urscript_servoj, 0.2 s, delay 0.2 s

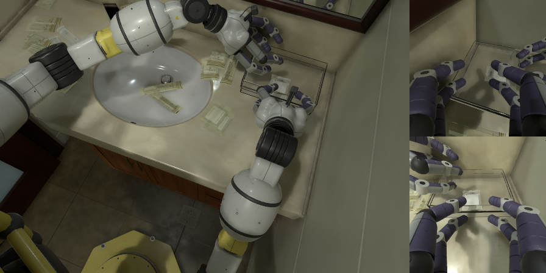R joints 33 -11 -15 96 2 -75 88, 944 -29 865, 78 30 -55, 36 -93 0, 59, tips 29 -42 234, 29 42 234, -29 42 234, -29 -42 234. L joints 65 25 -51 66 -98 51 -119, 1050 114 900, 52 -67 -53, -79 -61 0, 70, tips 29 48 235, 29 -48 235, -29 -48 235, -29 47 234. Torso joints 553. Camera 363 -166 1682, 31 27 -91, 68 -73 2
servoj([0.5783, -0.1858, -0.2681, 1.6820, 0.0404, -1.3005, 1.5337]) # right
rq_move(180) # right
set_thumb([0.029, -0.042, 0.234]) # right
set_index([0.029, 0.042, 0.234]) # right
set_middle([-0.029, 0.042, 0.234]) # right
set_ring([-0.029, -0.042, 0.234]) # right
servoj([1.1327, 0.4294, -0.8957, 1.1580, -1.7123, 0.8866, -2.0731]) # left
rq_move(167) # left
set_thumb([0.029, 0.048, 0.235]) # left
set_index([0.029, -0.048, 0.235]) # left
set_middle([-0.029, -0.048, 0.235]) # left
set_ring([-0.029, 0.047, 0.234]) # left
set_torso([0.553])

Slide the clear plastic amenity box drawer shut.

servoj([0.6008, -0.1874, -0.2711, 1.6349, 0.0400, -1.2637, 1.5415]) # right
set_thumb([0.029, -0.043, 0.234]) # right
set_index([0.029, 0.043, 0.234]) # right
set_middle([-0.029, 0.043, 0.234]) # right
set_ring([-0.029, -0.043, 0.234]) # right
servoj([1.1292, 0.4272, -0.8969, 1.1530, -1.7098, 0.8876, -2.0775]) # left
set_middle([-0.029, -0.047, 0.235]) # left
set_ring([-0.029, 0.051, 0.235]) # left
